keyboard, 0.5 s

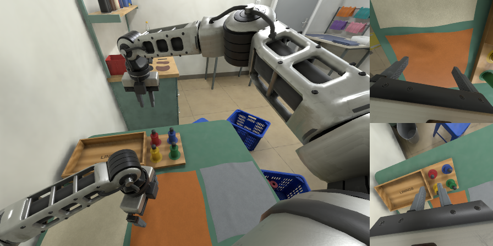R -146 305 451, -1 99 13, 100 1 6, 30. L -114 480 161, 8 100 1, 16 -2 99, 110. Base. Head -28 42. Camera 560, 0 67 74, 100 0 0

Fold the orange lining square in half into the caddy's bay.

L> a29 f20 s6 k1 q17 j3
